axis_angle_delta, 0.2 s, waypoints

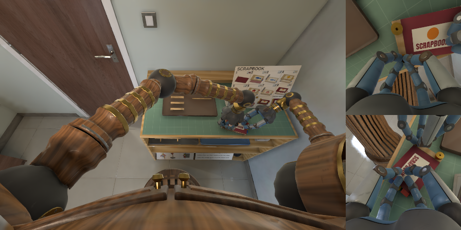R 473 -497 42, -26 72 -65, 82 -19 -54, 16, tips 0 -18 179, 18 -1 179, 0 17 178, -16 1 178. L 481 -362 46, 0 0 -100, 25 -97 0, 7, tips 0 12 175, 15 -1 177, -1 -14 176, -15 2 177. Base. Camera 101 -6 848, 50 -1 -87, -3 -100 0

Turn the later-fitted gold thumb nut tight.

right position: 0.0 0.2 -0.6; rotation: 0.85 0.49 0.22 0.1; gripper: 3.0; index: 0.0 0.0 0.0; middle: -0.1 1.4 0.6; ring: -1.6 0.4 0.6
left position: -0.1 -0.1 0.0; rotation: -0.02 0.01 1.00 10.8; gripper: 2.3; thumb: 0.0 1.3 0.3; index: 0.9 0.1 0.1; middle: 0.1 -0.9 0.2; ring: -0.9 -0.2 0.1
base: 0.0 0.0 0.0
